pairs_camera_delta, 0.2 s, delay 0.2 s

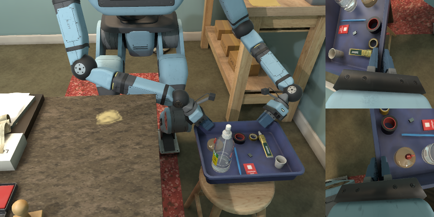R 191 67 1161, 71 61 35, 6 44 -90, 12. L 423 59 1171, -69 72 11, -6 -21 98, 13. Camera 1349, 0 -77 -64

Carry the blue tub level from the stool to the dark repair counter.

R: position x=+0 y=-12 z=-9 rotation rx=-0.3 ry=+0.0 rz=-0.3 grip=-11 | L: position x=+0 y=-11 z=-9 rotation rx=-0.7 ry=-0.1 rz=+0.1 grip=-13
